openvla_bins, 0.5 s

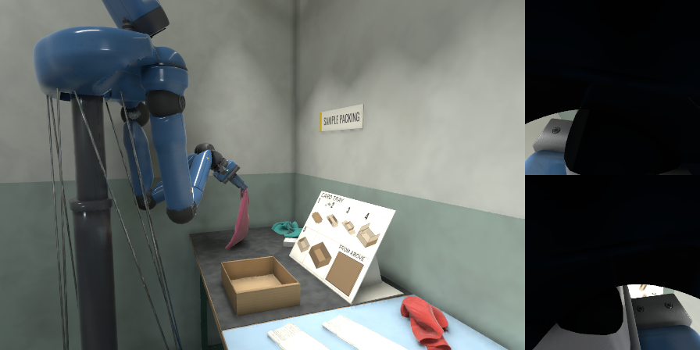R -82 51 1376, 69 67 28, 66 -74 14, 3. L -112 45 1468, 69 67 28, -66 74 -13, 3. Base. Camera 462, -1 -100 -10

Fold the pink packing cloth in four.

127 88 124 128 128 128 10 127 88 124 128 128 128 9 128 128 128
